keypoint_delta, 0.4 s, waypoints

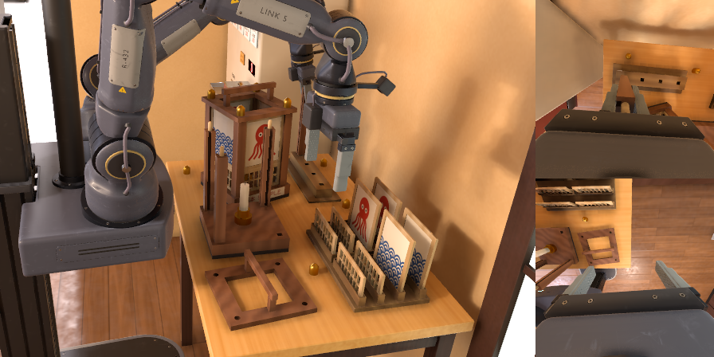R 123 391 845, 0 100 0, 32 0 -95, 110. L 157 534 1642, 20 98 5, 25 0 -97, 24. Base. Camera 756, 3 44 90, 100 -6 0

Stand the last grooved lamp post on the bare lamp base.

R500500500500500500500500500 L502461464495500523506500477 B500500500
